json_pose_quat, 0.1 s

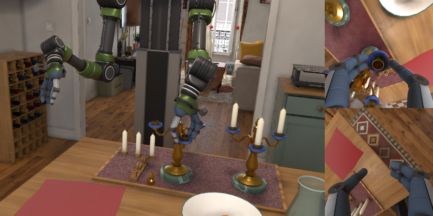R 539 -319 255, 34 -7 -94, -64 -75 -17, 51, tips 0 -35 145, 12 33 146, -12 33 146. L 659 243 217, -9 2 -100, 76 -64 -8, 49, tips 0 33 145, 12 -33 147, -12 -33 147. Base. Camera 1687 325 632, -94 -15 -30, -18 98 6
{"right": {"position": [0.539, -0.319, 0.255], "rotation": [0.028, -0.920, 0.351, -0.172], "gripper": 0.051, "thumb": [0.000, -0.035, 0.145], "index": [0.012, 0.033, 0.146], "middle": [-0.012, 0.033, 0.146]}, "left": {"position": [0.659, 0.243, 0.217], "rotation": [0.030, -0.906, -0.422, 0.036], "gripper": 0.049, "thumb": [0.000, 0.033, 0.145], "index": [0.012, -0.033, 0.147], "middle": [-0.012, -0.033, 0.147]}, "base": [0.000, 0.000, 0.000]}

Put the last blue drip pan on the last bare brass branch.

{"left": {"position": [0.659, 0.237, 0.241], "rotation": [0.034, -0.909, -0.414, 0.038], "gripper": 0.056, "thumb": [0.000, 0.037, 0.145], "index": [0.012, -0.037, 0.147], "middle": [-0.012, -0.037, 0.147]}}
